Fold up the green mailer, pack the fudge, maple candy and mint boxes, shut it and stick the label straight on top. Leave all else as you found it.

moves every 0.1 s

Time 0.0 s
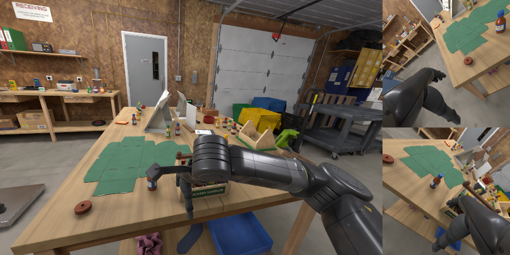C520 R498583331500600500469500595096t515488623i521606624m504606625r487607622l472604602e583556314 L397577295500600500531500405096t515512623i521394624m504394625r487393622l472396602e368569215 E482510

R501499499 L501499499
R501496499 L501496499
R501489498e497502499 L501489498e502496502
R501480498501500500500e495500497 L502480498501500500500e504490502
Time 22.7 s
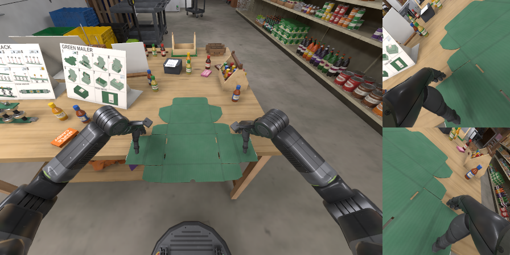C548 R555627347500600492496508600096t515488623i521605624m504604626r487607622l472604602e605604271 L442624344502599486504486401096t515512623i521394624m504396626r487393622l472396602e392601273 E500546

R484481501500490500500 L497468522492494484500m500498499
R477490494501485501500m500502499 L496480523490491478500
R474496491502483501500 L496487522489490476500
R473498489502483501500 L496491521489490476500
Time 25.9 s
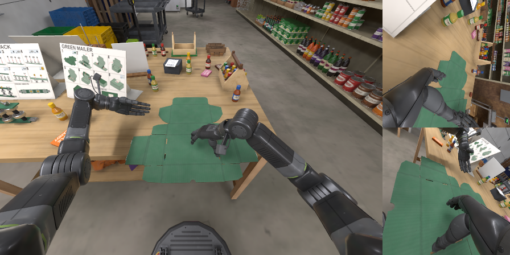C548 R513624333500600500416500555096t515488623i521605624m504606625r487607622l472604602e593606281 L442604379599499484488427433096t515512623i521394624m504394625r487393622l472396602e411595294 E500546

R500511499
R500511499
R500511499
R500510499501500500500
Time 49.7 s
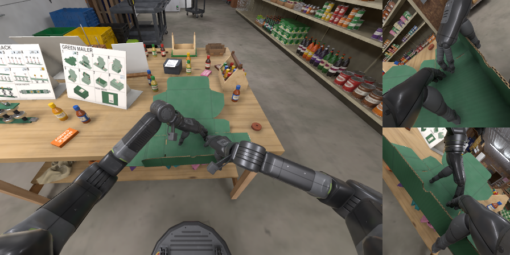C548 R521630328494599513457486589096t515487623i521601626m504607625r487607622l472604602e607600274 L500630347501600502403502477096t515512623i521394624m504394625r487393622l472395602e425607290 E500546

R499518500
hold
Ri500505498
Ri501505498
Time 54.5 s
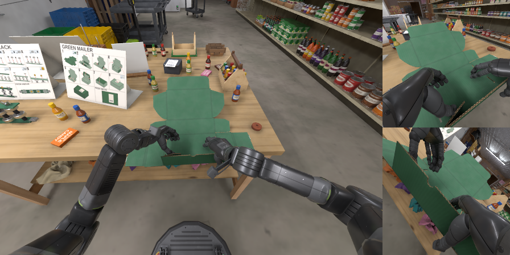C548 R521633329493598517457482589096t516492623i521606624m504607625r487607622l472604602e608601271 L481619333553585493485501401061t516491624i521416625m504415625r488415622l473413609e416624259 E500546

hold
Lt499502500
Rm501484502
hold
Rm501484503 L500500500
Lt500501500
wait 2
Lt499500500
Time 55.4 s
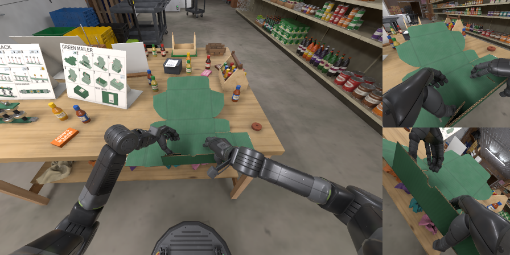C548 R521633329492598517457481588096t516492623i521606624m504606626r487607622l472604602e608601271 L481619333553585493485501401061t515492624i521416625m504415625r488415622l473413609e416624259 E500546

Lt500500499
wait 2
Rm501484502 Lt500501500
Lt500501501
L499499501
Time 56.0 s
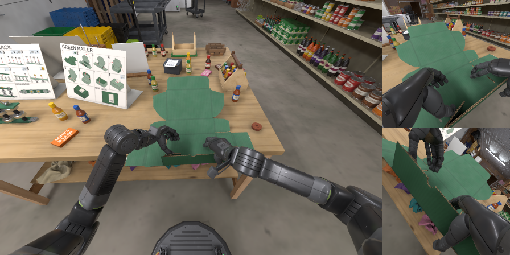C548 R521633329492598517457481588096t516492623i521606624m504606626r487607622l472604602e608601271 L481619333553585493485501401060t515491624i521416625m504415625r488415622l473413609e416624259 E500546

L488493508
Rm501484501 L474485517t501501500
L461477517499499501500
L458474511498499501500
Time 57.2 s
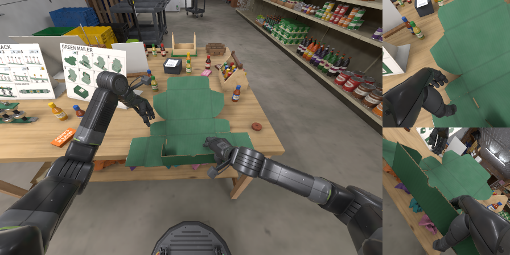C548 R521633329492598517457481588096t516492623i521606624m504606625r487607622l472604602e608601271 L451614364530589467505464407060t515491624i521416625m504415625r488415622l473413609e412598292 E500546

L500532497
L505510485
Rm500487502 L506492480502500500500
L507487478502500499500
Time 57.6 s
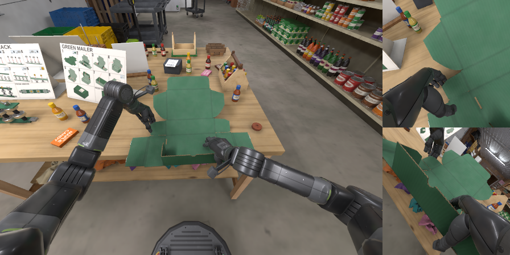C548 R521633329492598517457481588096t515492623i521606624m504606625r487607622l472604602e608601271 L452621361528590467507463407060t515491624i521416625m504415625r488415622l473413609e412602289 E500546

L507486478504500498500
L508487478507499497500
L511489480510499497500
L516491483512499497500
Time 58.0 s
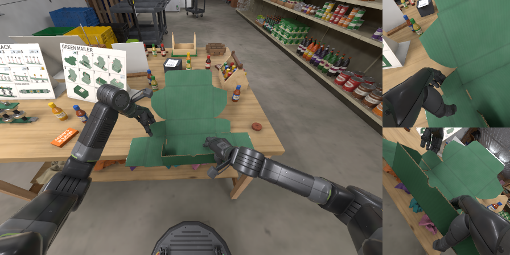C548 R521633329492598517457482588096t515492623i521606624m504606625r487607622l472604602e608601271 L456616353531592475507472404061t515491624i520415625m504415625r488415622l473413609e409607283 E500546

Rm501488502 L521493488513500497500i501502500
Rt501500500 L523496493513500497500
L524498500511500498500
L525500504509500499500
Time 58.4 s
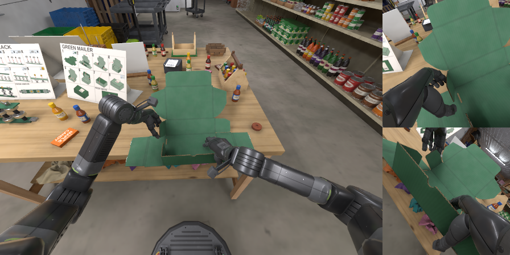C548 R521633329492598517457482588096t516492623i521606624m504606625r487607622l472604602e608601271 L464615350535593492507489401060t515491624i521416625m504415625r488415622l473413609e411612278 E500546

L524503509507500500500
L522506510505500500500i501500500
Rt499500500 L514505508503500500500
L505502504
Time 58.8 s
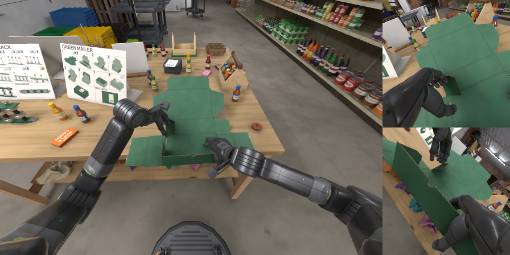C548 R521633329492598517457482588096t516492623i521606624m504606625r487607622l472604602e608601271 L472616354535594499507496400060t515491624i521417625m504415625r488415622l473413609e415613278 E500546

L488492496
Rm500488503 L471482488500500498500
L458481480504501494500i500499500
L454489475510501490500
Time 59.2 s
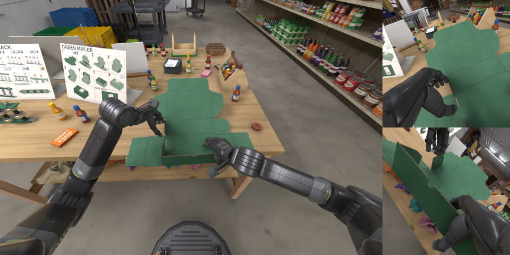C548 R521633329492598517457481588096t516491623i521606624m504606626r487607622l472604602e608601271 L463611350538593501507498400060t515491624i522416625m504415625r488415622l473413609e408613274 E500546

L455497472517501487500
Rm501488502 L459500472521500486500
L465502473522500486500e484512413
L468503473523500486500e494508413
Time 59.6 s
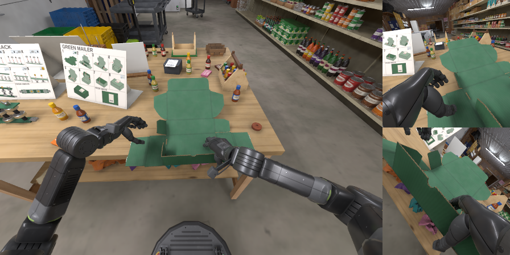C548 R521633329492598517457481588096t516491623i521606624m504606626r487607622l472604602e609601271 L448610340553581523508523403060t515491624i522416625m504415625r488415622l473413609e397618244 E500546

Rm501488501 L470504474524501486500e498500416
L471504474524501486500
Rm501488501 L473504478522500488500e499487440
L475505481519498489500e515498455
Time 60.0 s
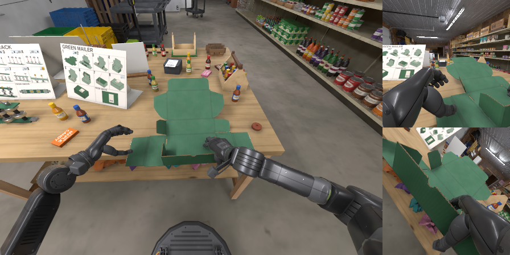C548 R521633329493598517457482589096t516491623i521606624m504607625r487607622l472604602e609601271 L437610330567559545513551415060t515491624i522416625m504415625r488415622l473413609e396615215 E500546

L478504485516498490500e536514470
L486503491510499493500e533515485
L495501498505500497500e516508496
Le503502500
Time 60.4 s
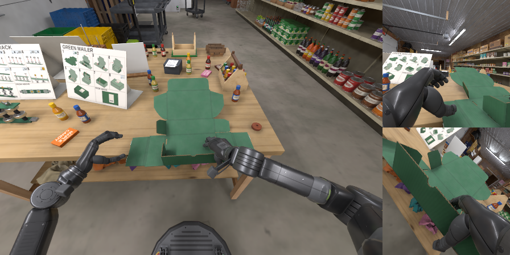C548 R521633329493598517457482589096t516491623i521606624m504607625r487607622l472604602e608601271 L431611326571545555519562424060t515491624i522416625m504415625r488415622l473413609e406619207 E500546

hold
hold
hold
hold
hold
hold
Rm501487502
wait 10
Rm501487503
hold
hold
hold
hold
Rm501487502
hold
hold
Rm501487501
hold
hold
hold
hold
hold
hold
hold
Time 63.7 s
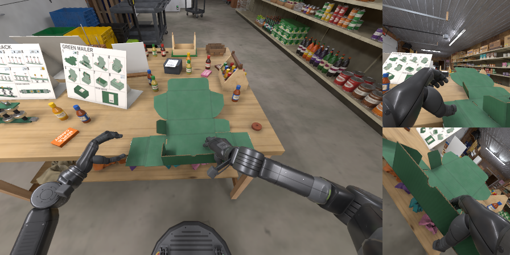C548 R521633329493598517457482589096t516491623i521606624m504607625r487607622l472604602e608601271 L431611326571545555519562424060t515491624i522416625m504415625r488415622l473413609e406619207 E500546

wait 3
Rm502486502
Lt500506500i500492499m500497500r500499500
Lt499520498i500477495m500485498r500492499l499497499
Rm501486502 Lt499534492i499466489m500470493r500481497l498486494
Lt501534486i499469487m500463487r500468491l498475487
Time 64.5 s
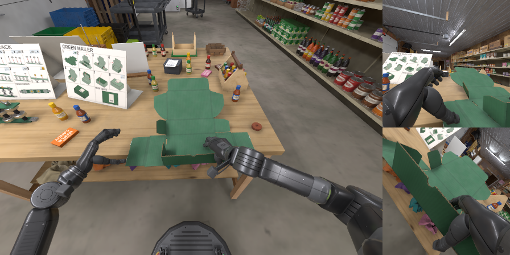C548 R521633329493598517457482589096t516491623i521606624m504607625r487607622l472604602e608601271 L431611326571545555519562424096t514517621i521387618m504393621r488401620l472404606e406619207 E500546

Lt501526484i500478488m500470485r500468488l498470479
Lt500513488i500488491r500474486
Li500494495l499489490
Lt500502498l499495494
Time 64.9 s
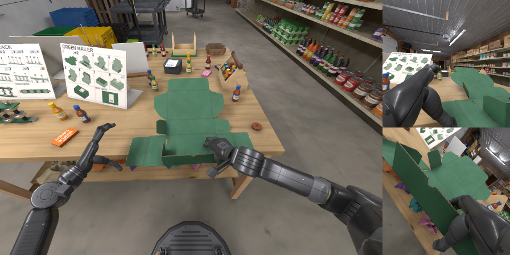C548 R521633329493598517457482589096t516491623i521606624m504607625r487607622l472604602e608601271 L431611326571545555519562424096t515536606i521371607m504370608r487370605l470378587e406619207 E500546

Ll499497496
Ll500498497
hold
L500501501
L499511498508501500500e535517502
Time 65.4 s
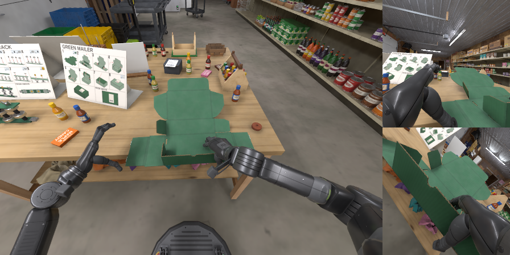C548 R521633329493598517457482589096t516491623i521606624m504607625r487607622l472604602e608601271 L431611326571545555519562424096t515537606i521371607m504370608r487369605l469375583e406619207 E500546

L498524493518502499500
L499532490525502498500e568528510
L499532490526502498500e543516513
L500523499519501499500e520509515
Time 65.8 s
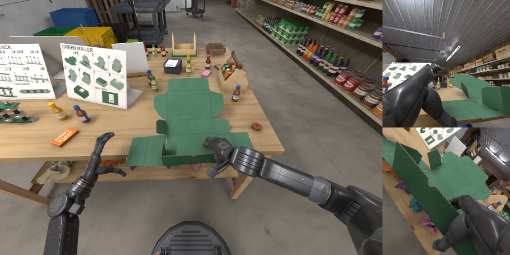C548 R521633329493598517457482589096t516491623i521606624m504607625r487607622l472604602e608601271 L430621323573527563519581444096t515537606i521371607m504370608r487369605l469375583e428629210 E500546

L504510510
L507501519
L508499521e504504518
L508499521
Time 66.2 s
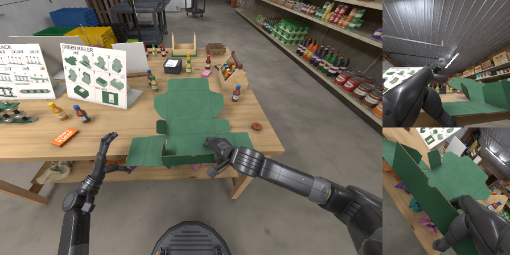C548 R521633329493598517457482589096t516491623i521606624m504607625r487607622l472604602e608601271 L433623328573521565519585451096t515537606i521371607m504370608r487369605l469375583e430631217 E500546

L508499520
L506500515
L503499507
L501489504498501499500
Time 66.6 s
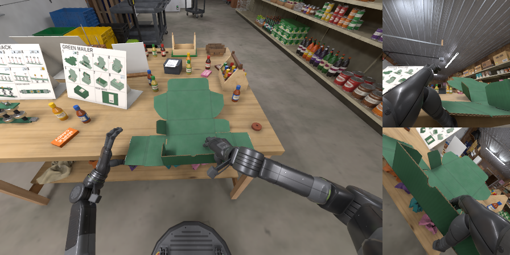C548 R521633329493598517457482589096t516491623i521606624m504606625r487607622l472604602e608601271 L435623333573521565519585451096t515537606i521371607m504370608r487369605l469375583e431632222 E500546

L500478505496503497500t500499500
Rm500486503 L501473511491505496500
L502475517485505496500
L504481523480505497500
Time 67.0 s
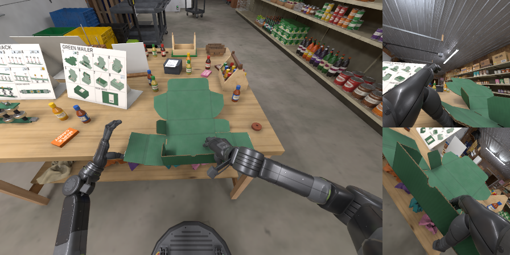C548 R521633329493598517457482589096t516491623i521606624m504606626r487607622l472604602e608601271 L435614337578525558519578440096t515536606i521371607m504370608r487369604l469375583e422630223 E500546

L506487526478505497500e440479514
Rm501486502 L507493527477504497500
L508497526476503498500
L508499525476503499500
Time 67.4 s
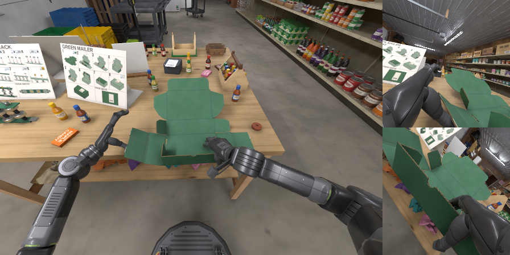C548 R521632329493598517457481588096t516491623i521606624m504606626r487607622l472604602e609601271 L438611346582538542517554418096t515536606i521371607m504370608r488369604l469375583e398619231 E500546

Rm501486501 L509500525476503499500
L509502525476503499500
L509503525475502499500
L509505524475501499500
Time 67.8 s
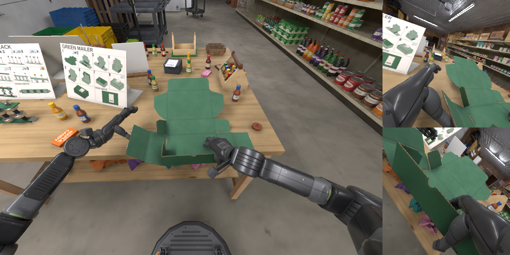C548 R521633329493598517457482589096t516491623i521606624m504606625r487607622l472604602e609601271 L442613355585547524513525404096t514536606i521371607m504370608r487369604l469375583e382604246 E500546

L509505524476500499500t501500501
L511505523476500500500
L512505523476500500500
L517503521477503500500t502499501
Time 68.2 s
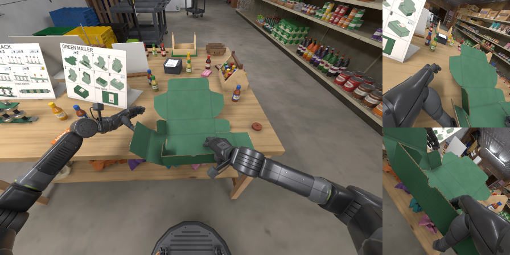C548 R521633329493598517457482589096t516491623i521606624m504606625r487607622l472604602e609601271 L446615363585552507513492401096t514536606i521371607m504370608r488369604l469375583e384599262 E500546

Rm502487502 L522501518479507500500t503500500
L529497513483511500500
L531495508488514501500
Rm501488502 L533493506491516501500
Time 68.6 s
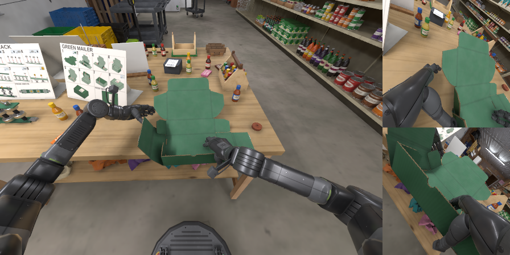C548 R521632329493598517457482589096t516491623i521606624m504606625r487607622l472604602e609601271 L456615367585550482499468405096t515536606i521371607m504370608r487369604l469375583e392596278 E500546

L532493506493516501500
L525495504495512501500
L514498501
Rm503489502 Li501500501
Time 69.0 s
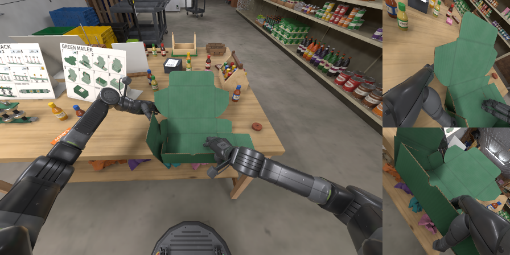C548 R521632329493598517458482589096t516491623i521606624m503606625r487607622l472604602e608601271 L464613368580548465484461409096t515536606i520370607m504370608r488369604l469375583e401593288 E500546

hold
hold
Li501501500
hold
Rm504489502
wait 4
Lt501500499
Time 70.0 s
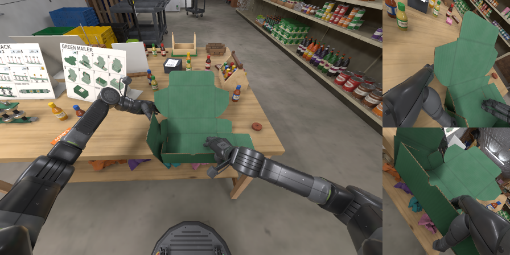C548 R521632329493598517458482589096t516491623i521606624m504606625r487607622l472604602e608601271 L464613369580549465484461409096t515536606i522370607m504370608r487369604l469375583e401593288 E500546

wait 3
Rm504490502
Li500500501
Lt500500501
hold
Li499500500
hold
hold
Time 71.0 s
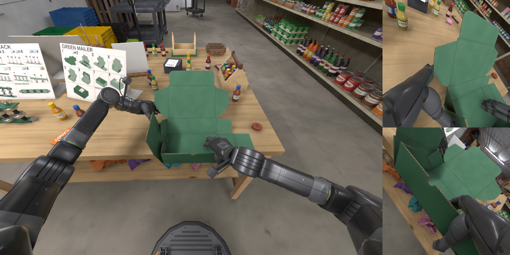C548 R521632329493598517458482589096t516491623i521606624m504606625r487607622l472604602e608601271 L464613369580549465484461409096t515536606i521371607m504370608r487369604l469375583e401593288 E500546

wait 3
Li501501500
hold
Li501500499
hold
Lt501499500
hold
hold
Rt500501500 Lt501500500i500500501
Rm503490502
Li500501501r500501501
L503497498503501500500t500494506i500507506m500506506r500506505l501504506
L506492496507503499500t500488510i500512510m500512510r500512510l502509510
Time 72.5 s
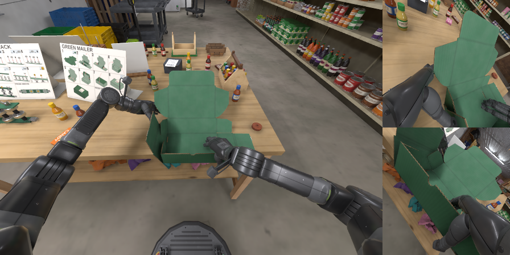C548 R521632329493598517458482589096t516492623i521606624m504606625r487607622l472604602e608601271 L464613368580549465484462409096t515535607i521372608m504371609r488371606l470376584e401593288 E500546

L509488493510503498500i500512509m500512509r500512509
L509486492511503498500t500491507i500513509m500513509r500512509l501509508
L507488490510502498500t500494504i500497498m500512508r500512508l501509507
L505489488509502497500t501495503m500511506r500510506l501509508
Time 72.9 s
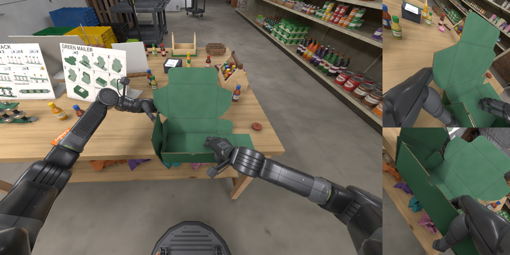C548 R521632329493598517458482589096t516492623i521606624m504607625r487607622l472604602e608601271 L467608366580551469479474406096t514524617i521385619m504387622r488387618l472388596e399595285 E500546

L503490486509501497500t501496502m500506503
L502491485508501497500t501495503l500504503
L502492484507500497500t501492504
L501493484507500497500t501497500i500505503m500502500r500499499l499500500
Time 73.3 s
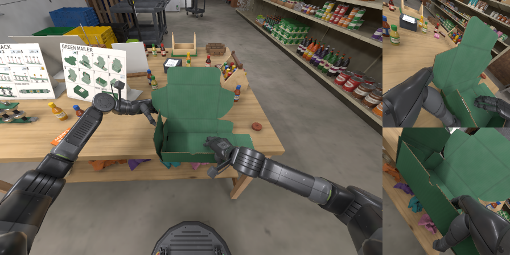C548 R521632329493598517458481589096t516492623i521606624m504607625r487607622l472604602e608601271 L468605361582550473478485404096t514517620i521378614m504393625r488393621l472395602e395598279 E500546

L501495484506499497500l500499500
L501496484506499497500t501499500i500508505m500505501r500502500l500502501
L501497483505499497500i500505503
L501497483504499498500m500503500
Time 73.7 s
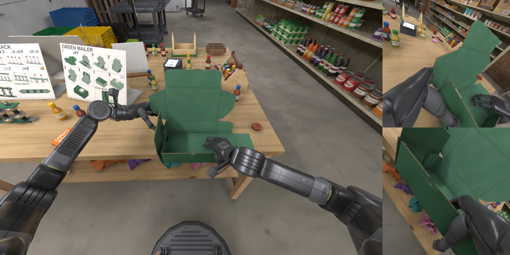C548 R521632329493598517458481589096t516492623i521606624m504606625r487607622l472604602e609601271 L468603355585549478479493403096t515514621i521385619m504398626r488394621l473398604e392601273 E500546

L501498482503499498500t500497501i500503501m500502500r500502501
L502498483503498498500i500503501m500502500r500502500l499498499
L502498487503499498500m500502500r500502500
Lt501499501i500501501
